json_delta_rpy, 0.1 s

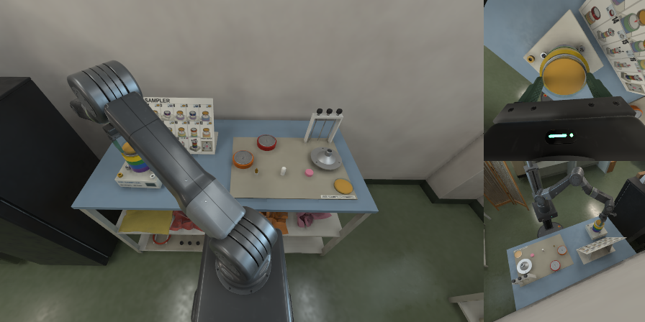R 522 506 965, 0 0 -100, 81 -59 0, 86. Base. Head 1 49. Camera -90 5 1571, 65 1 -76, 2 -100 0

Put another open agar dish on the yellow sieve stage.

{"arm": {"position": {"x": -0.2, "y": -0.1, "z": -0.7}, "grip": 0.74}}
